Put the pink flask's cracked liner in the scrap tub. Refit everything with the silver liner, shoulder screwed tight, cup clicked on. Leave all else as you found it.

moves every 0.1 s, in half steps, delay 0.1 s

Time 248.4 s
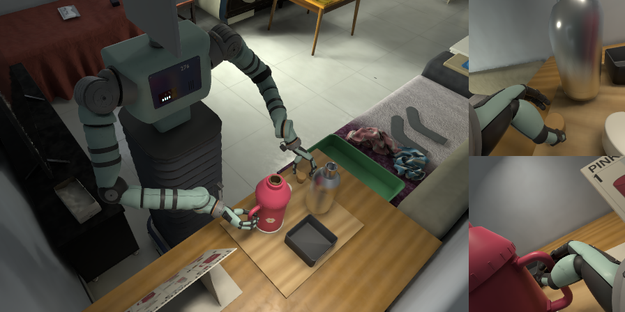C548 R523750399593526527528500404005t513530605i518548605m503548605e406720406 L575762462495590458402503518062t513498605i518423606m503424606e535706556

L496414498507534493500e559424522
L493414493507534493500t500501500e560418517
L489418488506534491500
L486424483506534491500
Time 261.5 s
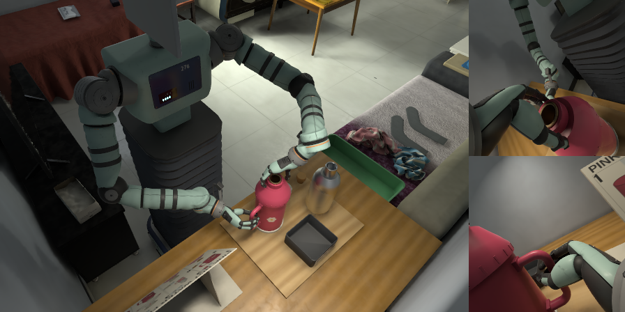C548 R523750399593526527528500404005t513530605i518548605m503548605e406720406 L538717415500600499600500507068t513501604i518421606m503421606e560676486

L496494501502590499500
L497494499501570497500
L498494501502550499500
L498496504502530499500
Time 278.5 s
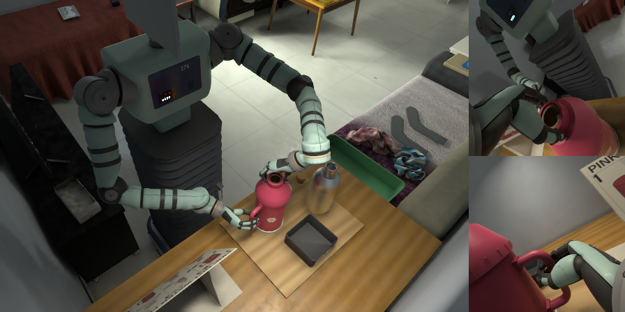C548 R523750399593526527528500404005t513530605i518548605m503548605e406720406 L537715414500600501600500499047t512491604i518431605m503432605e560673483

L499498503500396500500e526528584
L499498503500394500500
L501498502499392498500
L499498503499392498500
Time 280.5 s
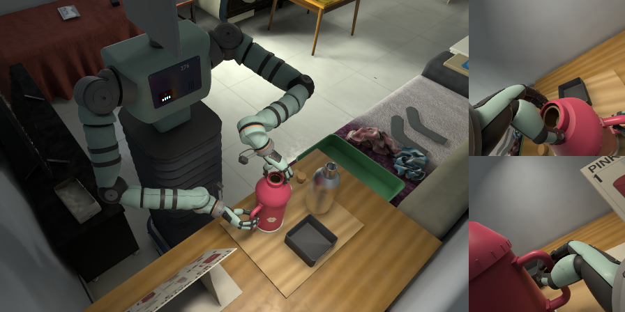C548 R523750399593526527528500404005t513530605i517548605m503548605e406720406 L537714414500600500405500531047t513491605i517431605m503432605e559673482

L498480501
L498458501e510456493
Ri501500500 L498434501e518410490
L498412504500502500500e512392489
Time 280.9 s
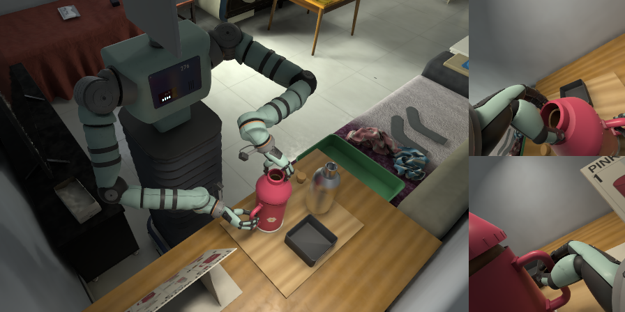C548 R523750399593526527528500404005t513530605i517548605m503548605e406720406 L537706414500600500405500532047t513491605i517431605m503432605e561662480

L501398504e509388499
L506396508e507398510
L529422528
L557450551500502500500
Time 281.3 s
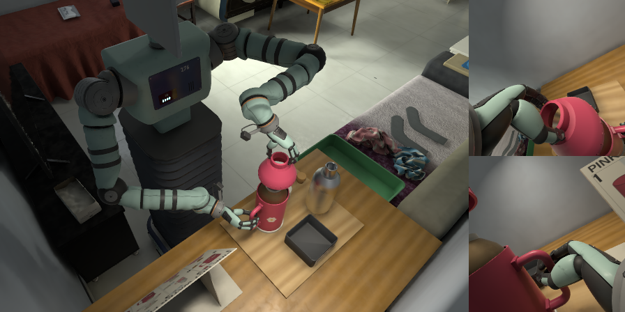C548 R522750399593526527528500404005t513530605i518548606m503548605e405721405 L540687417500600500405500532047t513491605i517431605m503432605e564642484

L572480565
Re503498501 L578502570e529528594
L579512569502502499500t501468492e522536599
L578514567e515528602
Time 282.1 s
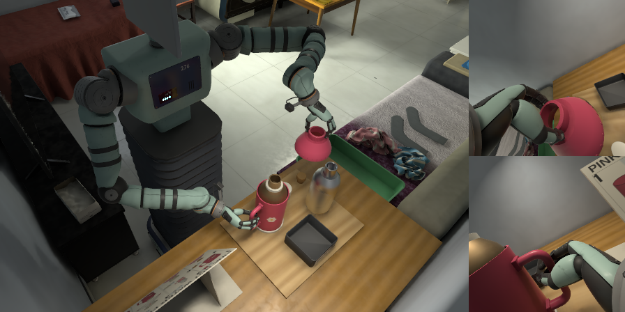C548 R523750399593526527528500404005t513530605i518548606m503548605e406720406 L575689447500600500406500535047t512491604i517431605m503432605e570650528

L576516567e481492581
L573522566
L569532561502502499500
L564544558
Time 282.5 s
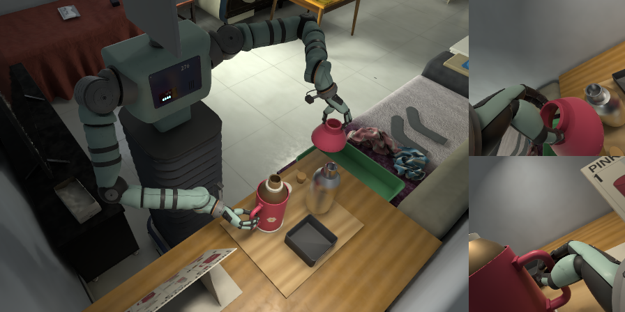C548 R523750399593526527528500404005t513530605i518548606m503548605e406720406 L592695461500600500407499536047t512491604i517431605m503432605e565648544

L557560551
L547574543
L534586532499502498500
L522594521
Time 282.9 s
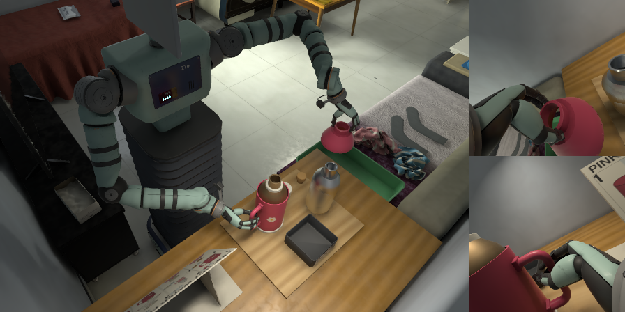C548 R523750399593526527528500404005t513530605i518548606m503548605e406720406 L604712471500600501407500537047t512491604i517431605m503432605e563651550

L510600510
L501602504500500500500
Ri499500499 L496602501500502500500
L494602499
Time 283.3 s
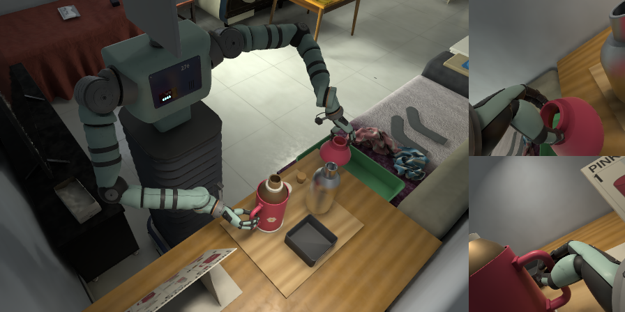C548 R523750399593526527528500404005t513530605i518548605m503548605e406720406 L606735473500600501408499539047t512491604i517431605m503432605e563665548

L494600499
Ri500500501 L493598497499500498500
L493584497
L495566496
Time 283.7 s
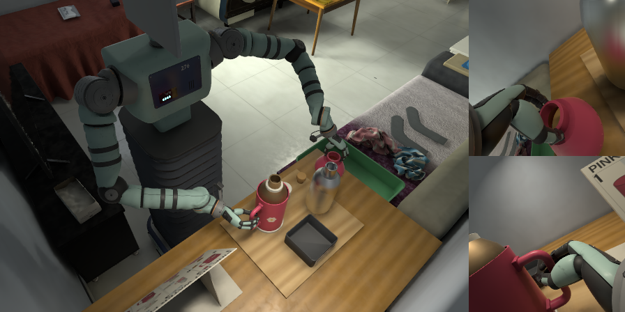C548 R523750399593526527528500404005t513530605i517548606m503548605e406720406 L606757473500600501408500539047t512491604i517431605m503432605e561679544

L495542496
Ri501500499 L495520496
L494506499
hold
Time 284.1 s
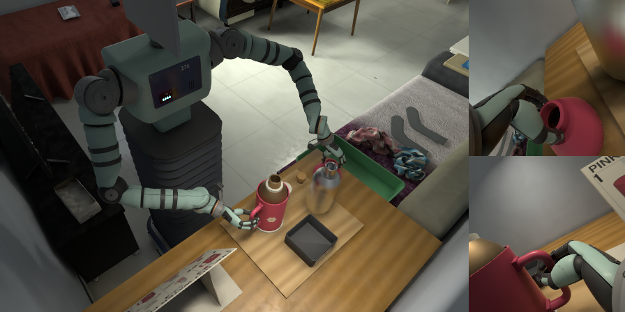C548 R523750399593526527528500404005t513530605i518548605m503548605e406720406 L606764473500600501408500539047t512491604i517431605m503432605e559684542

L497496499500502500500
hold
hold
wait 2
L496496498
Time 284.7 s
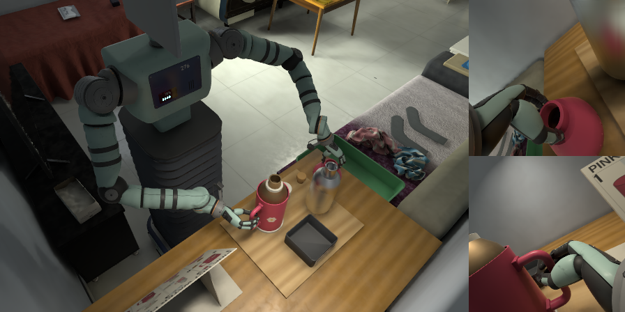C548 R523750399593526527528500404005t513530605i518548605m503548605e406720406 L606764473500600501408500540047t512491604i517431605m503432605e559684542

hold
L496496498
hold
hold
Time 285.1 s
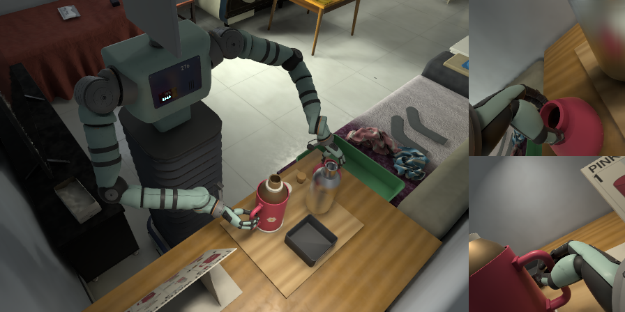C548 R523750399593526527528500404005t513530605i518548605m503548605e406720406 L606764472500600501408500540047t512491604i517431605m503432605e559684542

hold
Lt501483498i500511499m501506499
Lt499500500i500501500m500501500
Lt500501500i500499500m500499500
Lt500501500i500498500m500498500
Lt500501500i500498500m500498500
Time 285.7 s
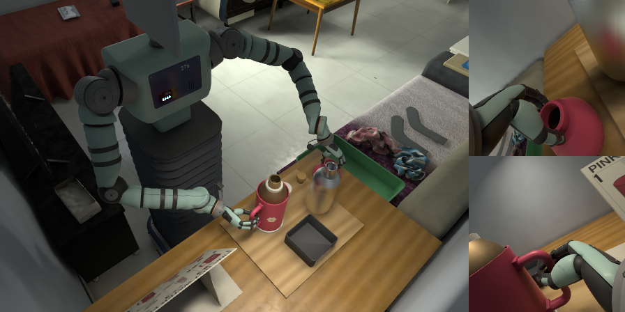C548 R523750399593526527528500404005t513530605i518548605m503548605e406720406 L605764472500600501408500540053t512494604i518429605m503430605e559684542

Lt500501500i500497500m500497500
Lt501508500i500492500m500492500
Lt501507500i500492500m500492500
Lt501504500i500496500
Lm501498500
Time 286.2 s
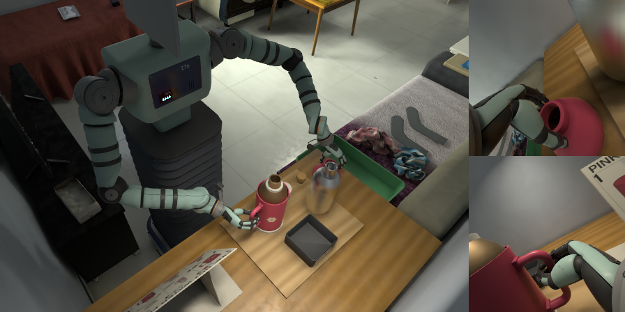C548 R523750399593526527528500404005t513530605i518548605m503548605e406720406 L606764472500600501408500540067t512501605i518421605m503422605e559684542

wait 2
L498494501
hold
L497486499498500501500
L497472499
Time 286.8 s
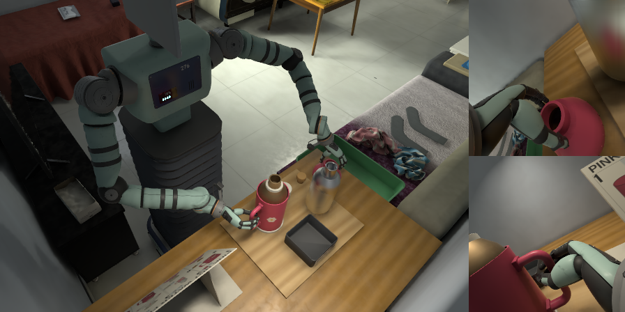C548 R523750399593526527528500404005t513530605i518548605m503548605e406720406 L606763472500600500408500540067t513501605i518421605m504421606e560683543

L498448501496502501500
L498422501492504503500e513442523
L497406502492504506500e514426524
L497398502492504506500
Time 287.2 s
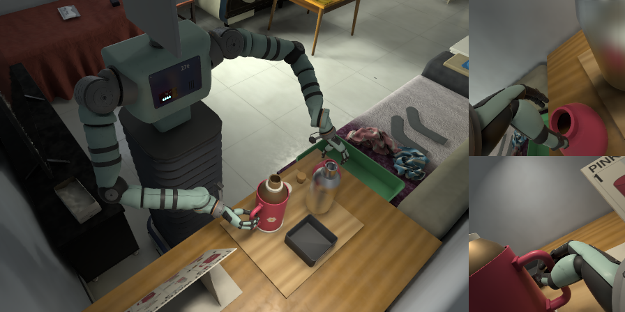C548 R523750399593526527528500404005t513530605i518548605m503548605e406720406 L606750472498600496409500541067t513500605i518421605m504421606e562672547

L493394497490504507500
L490392492490504507500
L481396486490504507500
L469402476488506508500
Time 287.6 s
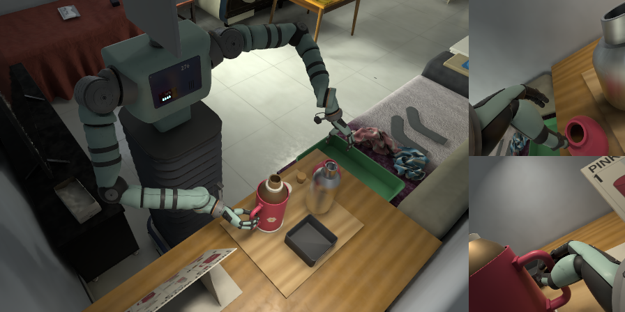C548 R523750399593526527528500404005t513530605i518548605m503548605e406720406 L604728471494599489410499544067t513500605i518421605m504421606e562656552

L453414464487506509500
L441428453486506507500
L430448444487506506500
L423466439488506508500
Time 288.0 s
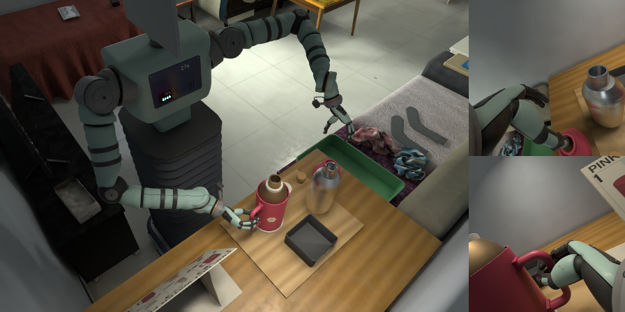C548 R523750399593526527528500404005t513530605i518548605m503548605e406720406 L593711462488597480412499548067t513500605i518421605m504421606e562650552

L421480435488506508500
L420490434490504507500
L418496435491504504500
L417498433491504504500
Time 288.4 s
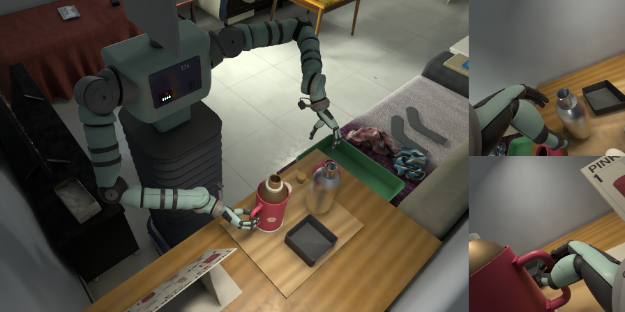C548 R523750399593526527528500404005t513530605i518548605m503548605e406720406 L576707447482595473414499551067t513500605i518421605m504421606e566659544

L417498433490504507500
L418496435489506505500
L418498435491506504500
L418498435492504506500
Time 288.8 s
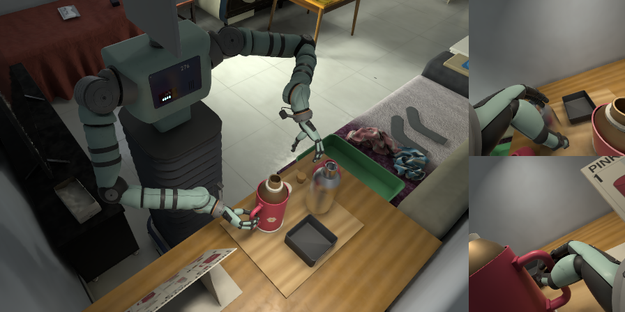C548 R523750399593526527528500404005t513530605i518548605m503548605e406720406 L558708432478592467416499554067t513500605i518421605m504421606e568671529

L421498438489504505500
L426498442491504504500e492536428
L438498453493504505500
L457496466495502503500
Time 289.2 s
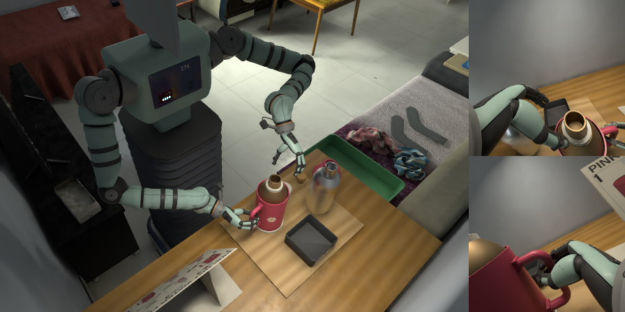C548 R523750399593526527528500404005t513530605i518548605m503548605e406720406 L542708418474589462418500557067t513500605i518421605m504421606e566679514

L475496481
hold
L497498502
hold
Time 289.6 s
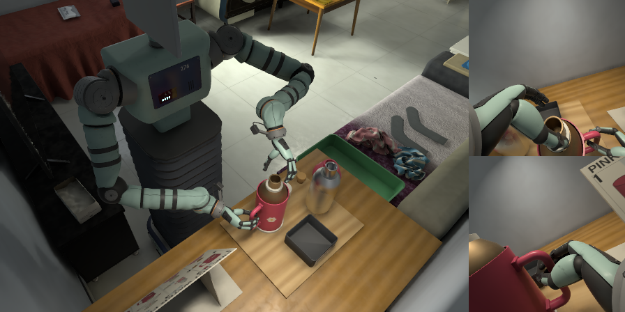C548 R523750399593526527528500404005t513530605i518548605m503548605e406720406 L537708414472588461418500557067t513500605i518421605m504421606e565680510

hold
hold
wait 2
L499498503
hold
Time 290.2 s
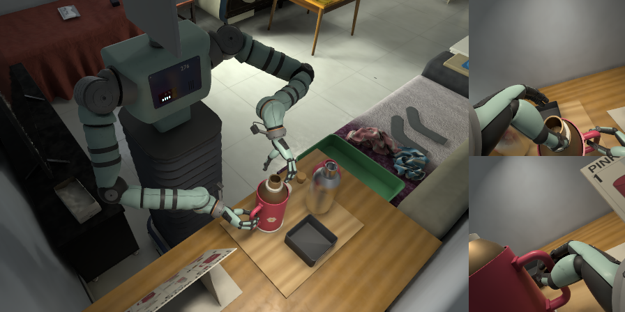C548 R523750399593526527528500404005t513530605i518548605m503548605e406720406 L537708414472588461418500557067t513500605i518421605m504421606e565680510

hold
hold
L497506502497500499500t500496500i500504500m500504500
L498516504t500493501i500506501m500502500
L498526504t500499500i500502500
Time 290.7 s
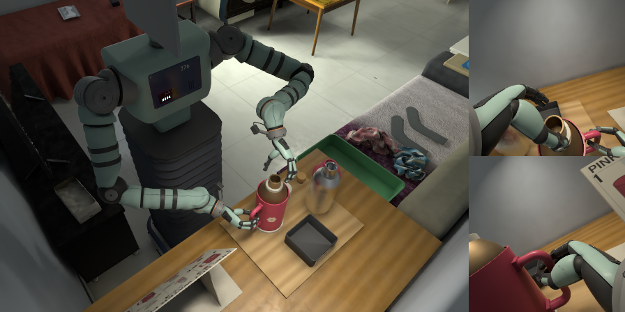C548 R523750399593526527528500404005t513530605i518548605m503548605e406720406 L537709415472587460418500557063t513499605i518424605m504423606e565682512

L498532504t500496500i500503500m500502500
L497528502t501486499i500509499m500505499
L497518499t500500499i500501500m500501500
L497508499t500504500i500497500
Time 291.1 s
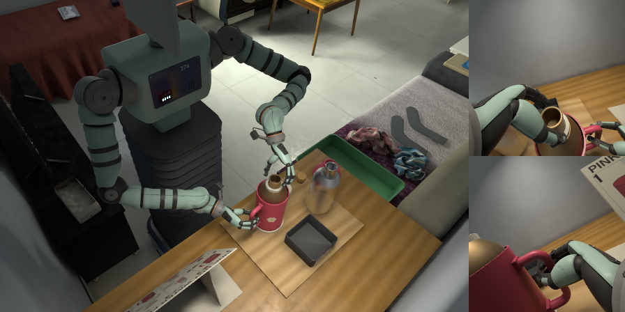C548 R523750399593526527528500404005t513530605i518548605m503548605e406720406 L537716415472587460418500557048t513489605i518431605m504427605e563686513

hold
Lt500503500
Li500499500
Lt500498500i500503500m500503500
Lt500495500i500505500m500505500
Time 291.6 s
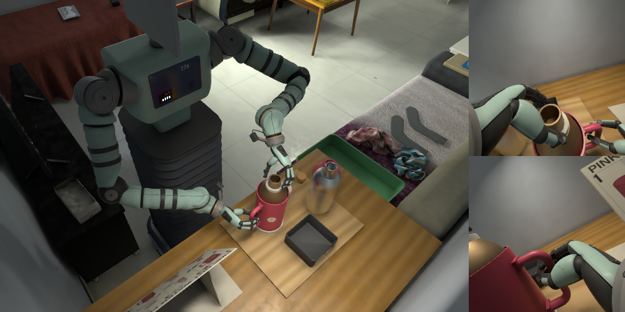C548 R523750399593526527528500404005t513530605i518548605m503548605e406720406 L537717415472587460418500557057t513495605i518426605m504426606e563686513

Lm500505500
Lt500496500i500505500m500505500
Lt500496500i500505500m500505500
Lt500496500i500505500m500505500
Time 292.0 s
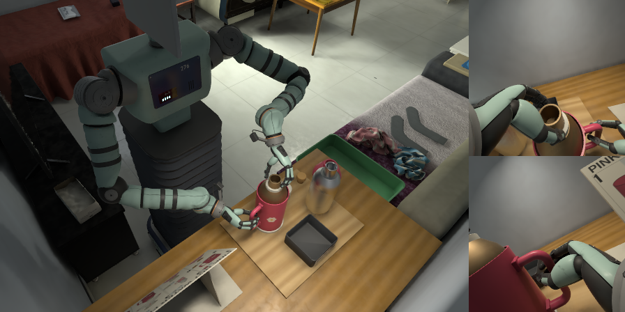C548 R523750399593526527528500404005t513530605i518548605m503548605e406720406 L537717415472587460418500557045t513490605i518433605m504432606e563686513

Lt500496500i500505500m500506500
Lt500496500i500505500m500506500
Lt500496500i500505500m500506500
Lt500495499i500503499m500502499
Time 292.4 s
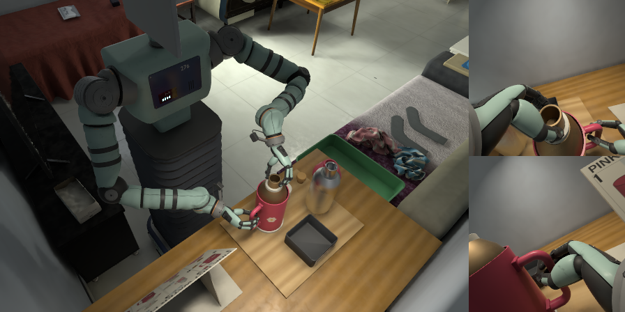C548 R523750399593526527528500404005t513530605i518548605m503548605e406720406 L537717415472587459418500557037t513488605i518438606m504438606e563686513

Lt501484497i500508498m500504498
Lt502474493i499514496m500507497
L498494501t502473493i499516496m500509497
L498480501t502473492i499518495m500511497
L497458502
L497432502502498499500
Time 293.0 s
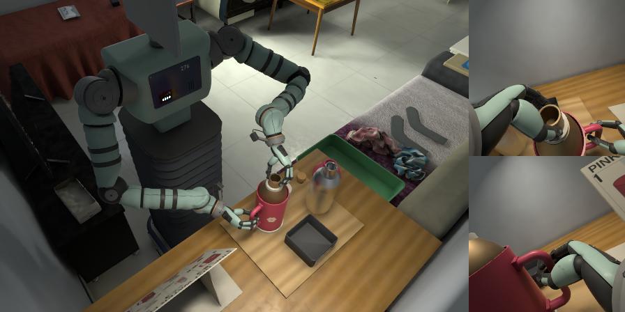C548 R523750399593526527528500404005t513530605i518548605m503548605e406720406 L537714415472587460418500557034t513485604i517439605m503438605e564684512

L498408501
L497396499500498500500e520438476
L497392499500496500500e519430475
L496390501502496499500e517422471
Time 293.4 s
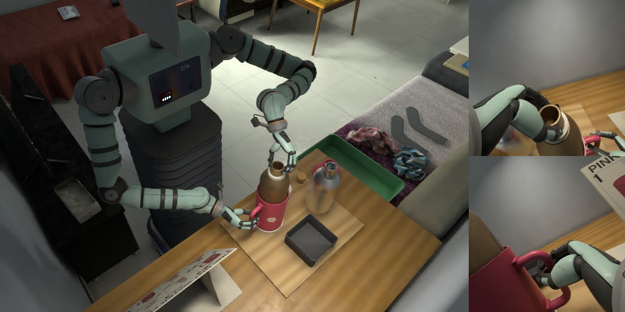C548 R523750399593526527528500404005t513530605i518548605m503548605e406720406 L537695415473587459417500555034t513485604i517439605m503438605e568671507

L497390502502496499500
L499392498
L505396494500498500500
L535426476500496500500
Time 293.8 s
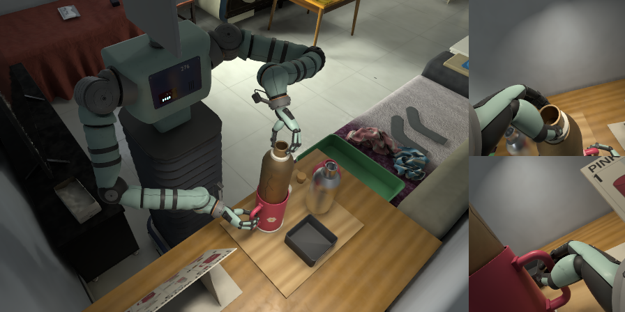C548 R523750399593526527528500404005t513530605i518548605m503548605e406720406 L538672414475588459415500553034t513485604i517439605m503438605e570654503

L564458456502496499500
L581478444501496497500
L584488442499496498500e492522471
L582502443499496498500
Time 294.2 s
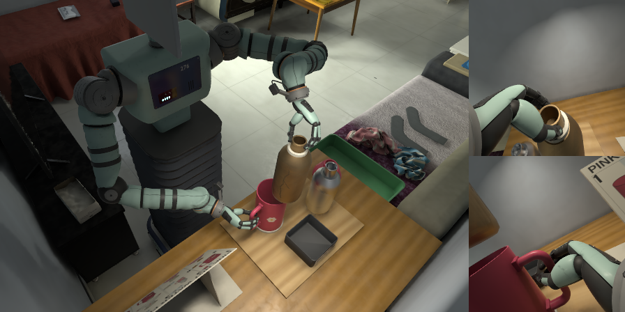C548 R523750399593526527528500404005t513530605i518548605m503548605e406720406 L553664404476588460414500551034t513485604i517439605m503438605e569654497

L577522447499494498500
L562550457499494498500
L549576469498494497500
L532592480498494497500
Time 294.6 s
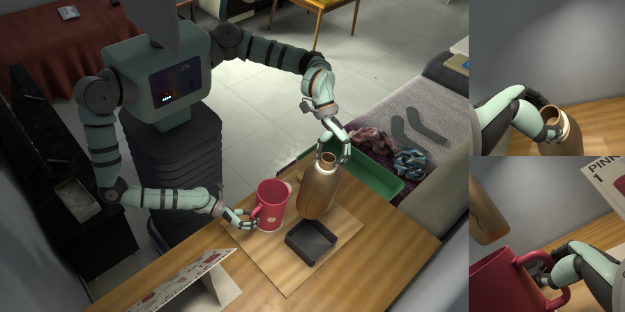C548 R523750399593526527528500404005t513530605i518548605m503548605e406720406 L569671393477589460412499548034t513485604i517439605m503438605e566661492

L518598487501496497500
L507596495501496497500
L501586502499496498500
L497564502
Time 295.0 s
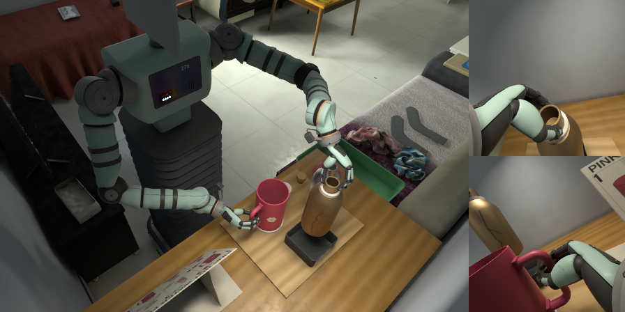C548 R523750399593526527528500404005t513530605i518548605m503548605e406720406 L573693390479589459411500545034t513485604i517439605m503438605e564673493

L497540502499498498500
L497516502
hold
hold
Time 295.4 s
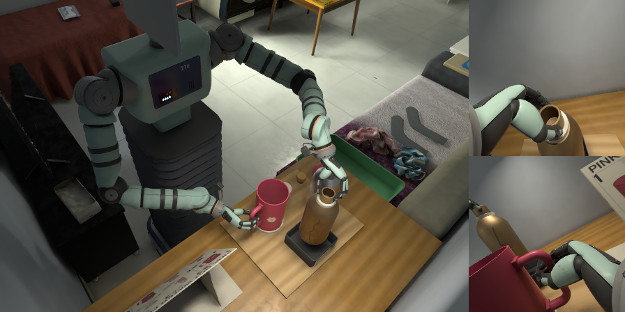C548 R523750399593526527528500404005t513530605i518548605m503548605e406720406 L573701390480589458410501544034t513485604i517439605m503438605e563676493

hold
hold
hold
L497494502
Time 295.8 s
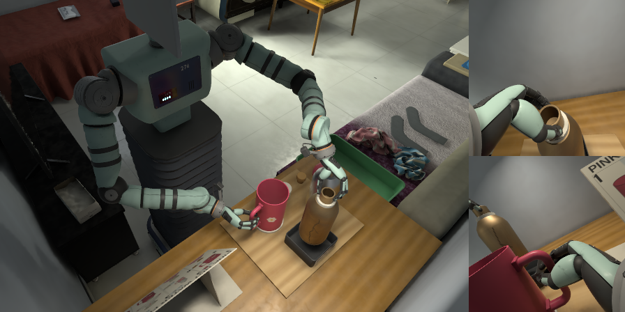C548 R523750399593526527528500404005t513530605i518548605m503548605e406720406 L573701390480589458410501544034t513485604i517439605m503438605e563676493

hold
hold
L500508500
L502524496503500501500
